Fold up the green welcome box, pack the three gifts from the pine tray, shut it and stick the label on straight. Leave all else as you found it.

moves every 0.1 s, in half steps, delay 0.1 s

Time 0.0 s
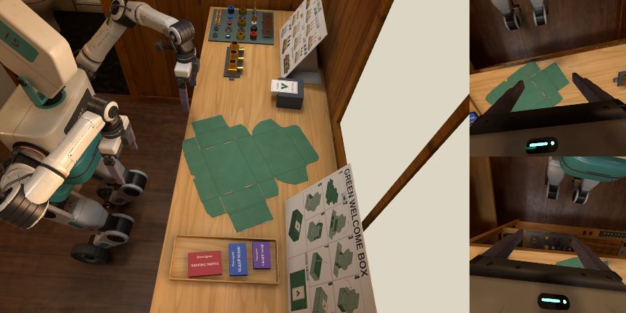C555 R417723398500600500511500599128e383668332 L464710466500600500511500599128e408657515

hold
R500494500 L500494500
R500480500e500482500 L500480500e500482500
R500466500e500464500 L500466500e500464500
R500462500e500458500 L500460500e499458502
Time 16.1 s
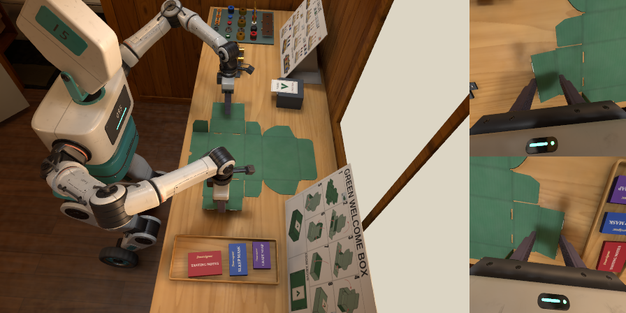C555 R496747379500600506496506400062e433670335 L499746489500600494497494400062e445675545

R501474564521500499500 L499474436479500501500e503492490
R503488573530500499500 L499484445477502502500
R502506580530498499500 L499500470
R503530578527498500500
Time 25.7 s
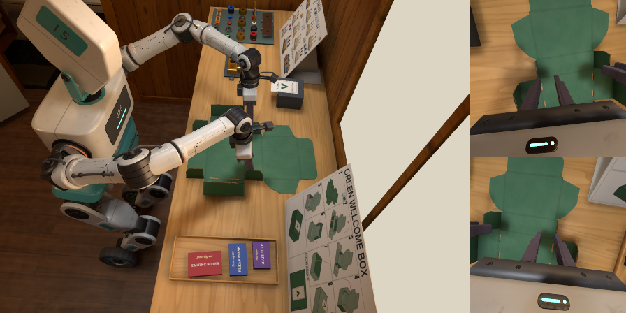C555 R520735410522597511498511401035e444668359 L521734458506599488497488401036e459670514

L498506517513500497500
R500502496496500500500
R500500500
hold
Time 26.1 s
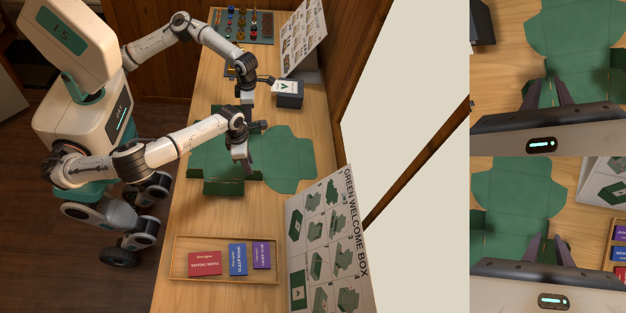C555 R520736405526596500497500400035e443664360 L520735462509600500497500400036e459668513

hold
hold
R499502502
hold
R497500501
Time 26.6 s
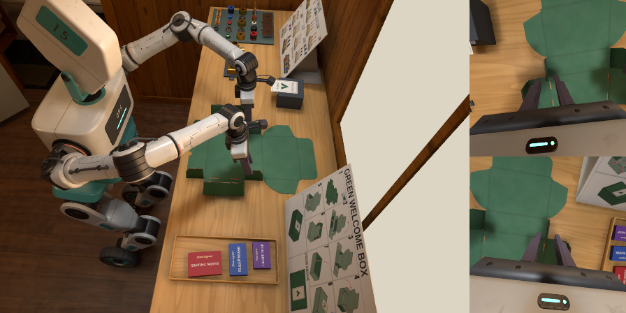C555 R519736406526597499497500400035e443664361 L520735462509600500497500400036e459668513

hold
R500500500
R502504501500500500497 L500504500
R506524501 L502528501
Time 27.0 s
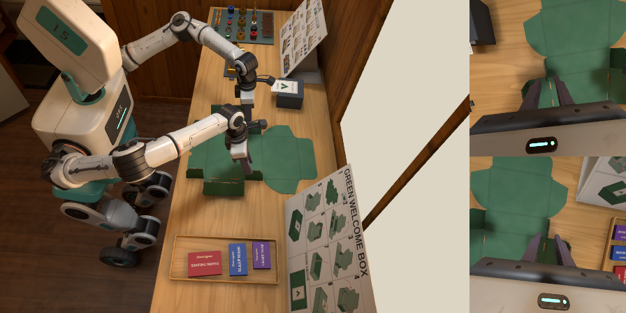C555 R519736406526597499497500400035e443664360 L520735462509600500497500400036e459668513

R512544499 L504552502500500500491
R515552501 L506558501
R513548500 L504548500
R512542499501500498486 L502526501
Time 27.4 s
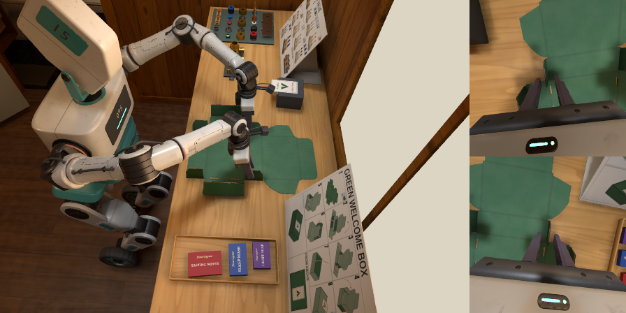C555 R522745406525597499497500400032e445668361 L521745462509600500497500400035e460672514

R510534498 L500508500
R506520501
R502506501
hold
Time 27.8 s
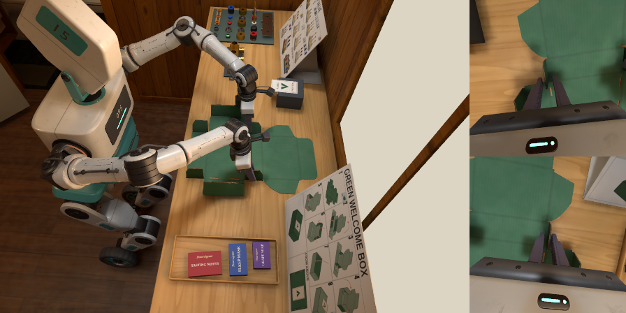C555 R523751406526597499497500400018e447672362 L521748462509600500497500400027e461674514

R500500500500500500482
hold
hold
hold
R500500500501500498500
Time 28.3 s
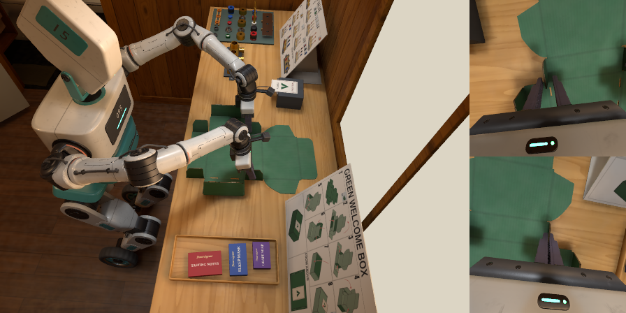C555 R523751406526597499497500400002e447672362 L521747462509600500497500400027e461673514

R498498499500500487500
R495496497498500474500
R492496498498500470500e474466471
R491498500499500470500e478480468
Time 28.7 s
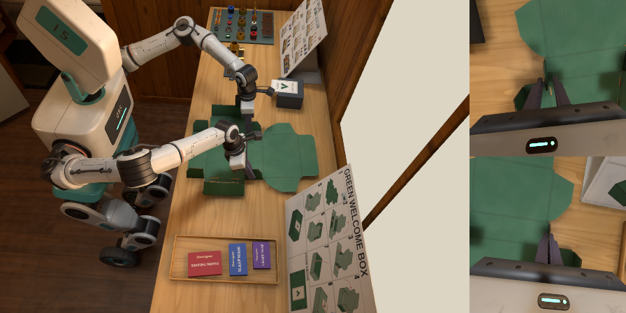C555 R523750406539592498497499400002e444668359 L521747462509600500497500400027e461673514

R491498500500498469500e482488470
R491498500499498468500e487496473
R489500499498500470500e493506474
R491500500499500470500e498514477
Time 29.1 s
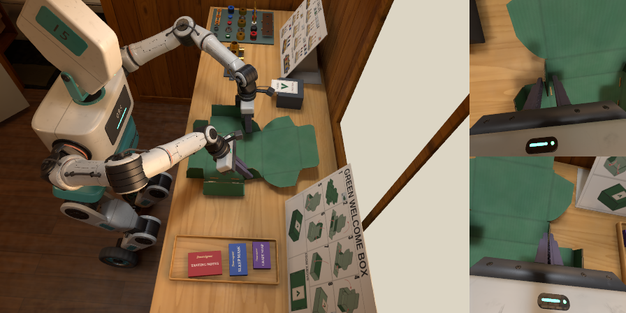C555 R521749406560580498497500400002e440664352 L521747462509600500497500400027e461674514

R491500500499500470500e500514482
R490500502499500472500e503512490
R493500501500500482500e502506496
hold
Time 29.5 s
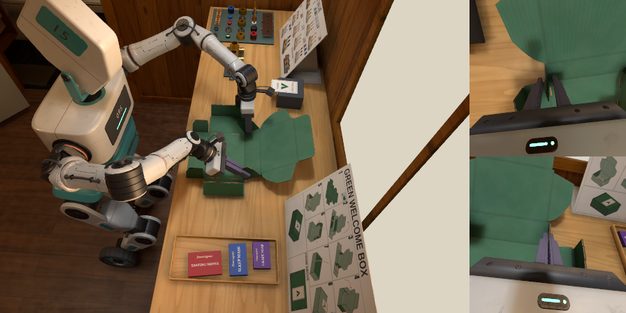C555 R519748406576565498497500400002e440666349 L521747462509600500497500400027e461674514

R500502500500500500500
hold
L500500500502500501490
L500500500506496501500
